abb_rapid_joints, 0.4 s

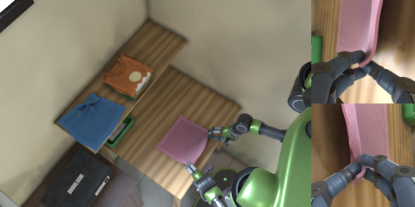R joints -8 -35 114 14 -67 -10, 348 -127 860, 75 33 -58, 61 0 79, 0, tips 0 -10 146, 12 5 147, -12 5 149. L joints -24 -34 113 9 -64 8, 345 86 860, 75 -32 -58, -61 0 -79, 0, tips 0 6 145, 12 -6 147, -12 -1 145. Torso joints 735. Base. Camera 183 499 2493, 28 -34 -90, -81 -58 -4
T_ROB_R: MoveAbsJ [-8.2,-34.8,113.7,14.0,-67.0,-9.9], vmax, fine, tool0;
T_ROB_R: g_MoveTo 0.0;
T_ROB_R: Set_thumb [0.0,-10.2,146.4];
T_ROB_R: Set_index [11.5,4.5,146.9];
T_ROB_R: Set_middle [-11.5,4.7,148.7];
T_ROB_L: MoveAbsJ [-24.3,-33.6,113.2,9.4,-64.1,7.7], vmax, fine, tool0;
T_ROB_L: g_MoveTo 0.0;
T_ROB_L: Set_thumb [0.0,5.7,145.5];
T_ROB_L: Set_index [11.5,-5.9,147.1];
T_ROB_L: Set_middle [-11.5,-0.5,145.5];
Set_torso [735.0];
Set_base [0.0,0.0,0.0];

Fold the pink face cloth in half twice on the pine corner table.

T_ROB_R: MoveAbsJ [-10.2,-38.5,112.0,14.4,-62.8,-9.1], vmax, fine, tool0;
T_ROB_R: g_MoveTo 0.1;
T_ROB_R: Set_thumb [0.0,6.2,139.0];
T_ROB_R: Set_index [11.5,-6.1,142.0];
T_ROB_R: Set_middle [-11.5,-10.4,141.6];
T_ROB_L: MoveAbsJ [-29.3,-36.9,111.6,9.7,-60.2,12.2], vmax, fine, tool0;
T_ROB_L: Set_thumb [0.0,-8.6,138.2];
T_ROB_L: Set_index [11.5,6.1,141.9];
T_ROB_L: Set_middle [-11.5,8.0,141.1];
